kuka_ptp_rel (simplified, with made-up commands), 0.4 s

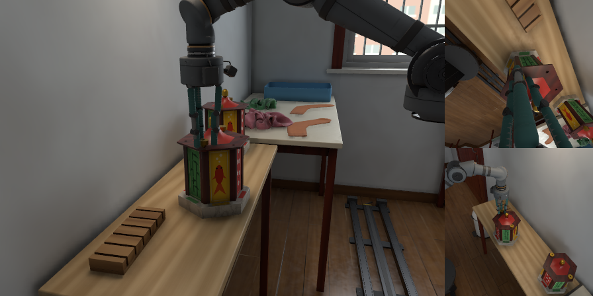R joints 26 -13 51 58 -25 84 -134, 665 -182 968, 0 -1 -100, 99 13 0, 35. Torso joints 774. Base. Camera 396 595 1214, 26 -91 -31, -96 -27 -1

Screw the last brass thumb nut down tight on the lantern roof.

PTP_REL {A1 0.98, A2 -1.31, A3 0.41, A4 -0.82, A5 -0.39, A6 0.86, A7 -19.04}
GRIP(17.0)
